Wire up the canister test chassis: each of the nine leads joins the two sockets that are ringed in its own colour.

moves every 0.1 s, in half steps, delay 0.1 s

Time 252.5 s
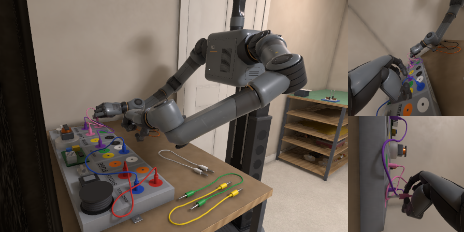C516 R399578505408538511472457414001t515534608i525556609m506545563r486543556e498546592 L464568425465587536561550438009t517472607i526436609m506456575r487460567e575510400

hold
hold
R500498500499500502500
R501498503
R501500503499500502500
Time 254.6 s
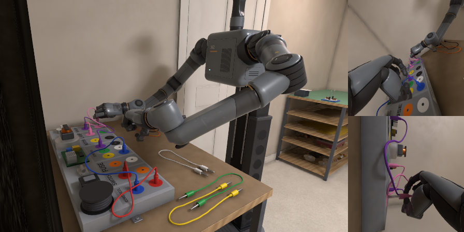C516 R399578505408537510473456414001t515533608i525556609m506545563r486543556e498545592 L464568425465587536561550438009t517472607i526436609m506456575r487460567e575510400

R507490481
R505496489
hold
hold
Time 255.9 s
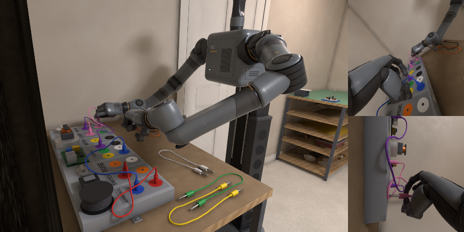C516 R399579510408537510473456415001t516533608i525556609m506545563r486543556e499545595 L465568425465587536561550438009t517472607i526436609m506456575r487460567e575510400

R499498494
R503496476
R507496466
R507496466
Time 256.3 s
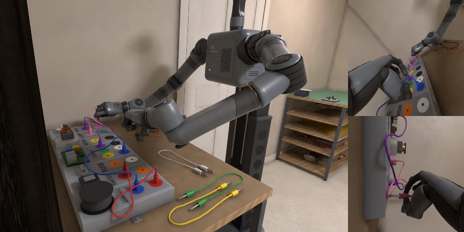C516 R399578510408537510473456415001t516533608i525556609m506545563r486543556e499544595 L464568425465587536561550438009t517472607i526436609m506456575r487460567e575510400

R503496480
hold
R500500500
hold
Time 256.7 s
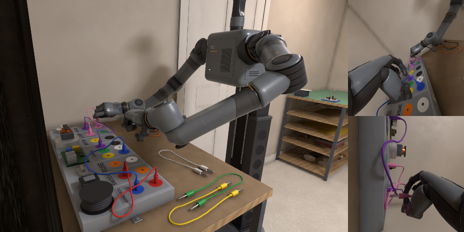C516 R399578505408537511473456414001t516533608i525556609m506545563r486543556e498546592 L464568425465587536561550438009t517472607i526436609m506456575r487460567e575510400

hold
R501498503
R499496506
R499500506
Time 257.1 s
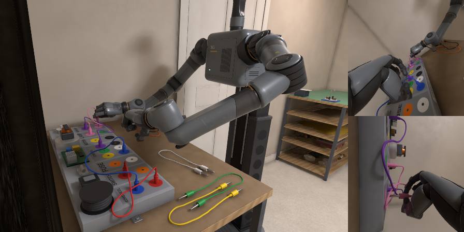C516 R399578505408537510473456414001t516533608i525556609m506545563r486543556e498546592 L464568425465587536561550438009t517472607i526436609m506456575r487460567e575510400

R499506502
R500510500
R500510500
R502510501
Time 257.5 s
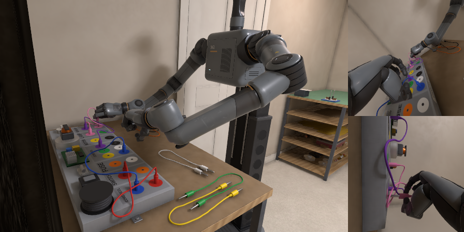C516 R399579506408537510473456414001t516533608i525556609m506545563r486543556e498546592 L464568425465587536561550438009t517472607i526436609m506456575r487460567e575510400

R502510501
hold
hold
R501500498
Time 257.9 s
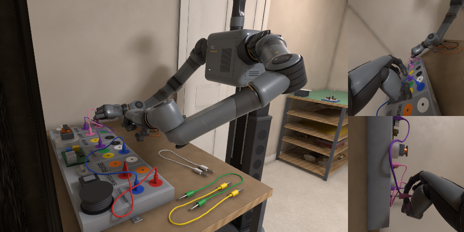C516 R399581506408537511473456414001t516533608i525556609m506545563r486543556e498546592 L464568425465587536561550438009t517472607i526436609m506456575r487460567e575510400

hold
hold
hold
R504502498502500501500
R509504496
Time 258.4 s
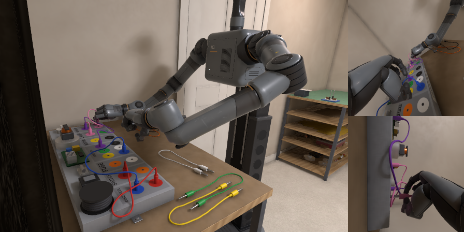C516 R399581506408537511473456414001t516533608i525556609m506545563r486543556e498546591 L464568425465587536561550438009t517472607i526436609m506456575r487460567e575510400

R508510498
R503512499
R500512500497502489500
R500514500496502476500t503511495i499490494e506506499
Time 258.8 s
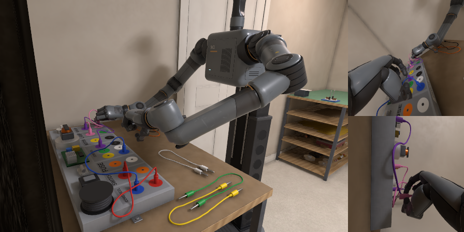C516 R400582506407536511473456414001t515533608i525556609m506545563r486543556e499546591 L465568425465587536561550438009t517472607i526436609m506456575r487460567e575510400

R498512499495502471500t504513494i499488493
R498508499495502471500t504515493i499487492
R500514500495502481500t505516492i499486491
R502524501t506518491i499484490
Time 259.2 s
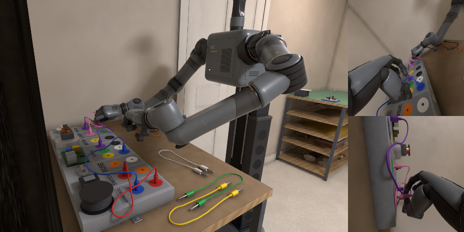C516 R400584506416553511463459416000t514534607i525555608m506545563r486543556e500547591 L465568425465587536561550438009t517472607i526436609m506456575r487460567e575510400

R502534501t507518490i499484489
R500544500
R500546500i499483489
R501546498
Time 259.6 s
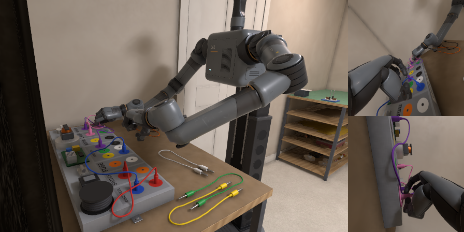C516 R400588506417555511462459417000t512535606i525555608m506545563r486543556e500548589 L465567425465587536561550438009t517472607i526436609m506456575r487460567e575510400

R503546499
R503540499t510515494
R501522498503498495500
R501506498 L492504498
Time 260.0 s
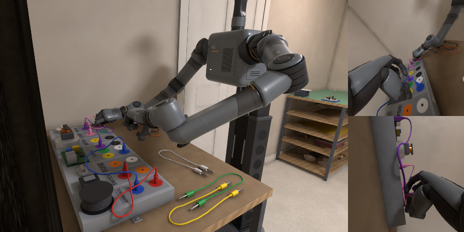C516 R400589506417554510462457418000t509537604i525555608m506545563r486543557e500548588 L465567425465587535561550438009t517472607i526436609m506456575r487460567e575510400

R501502498
R500502500
Rt510516493
hold
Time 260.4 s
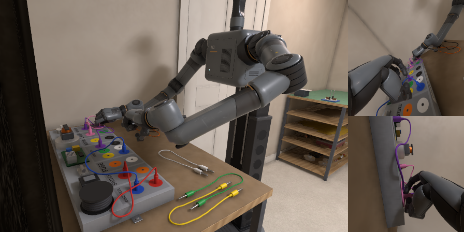C516 R400589506418556510462459417000t510536606i525555609m506545563r486543556e501549589 L465568425465587536561550438009t517472607i526436609m506456575r487460567e576510400

hold
hold
R501498498
R501494498
Rt509517492i498483488
